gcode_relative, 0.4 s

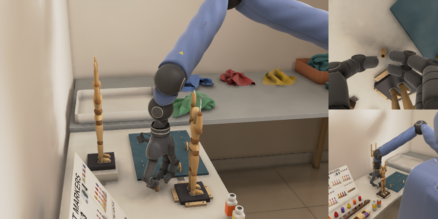R 739 53 26, 0 1 -100, -33 -94 -1, 16, tips 0 -20 159, 15 19 160, -15 18 160. Camera 471 1027 709, 23 -89 -39, -97 -26 2

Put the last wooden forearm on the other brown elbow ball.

G91 G1 X0.7 Y-0.2 Z-25.7
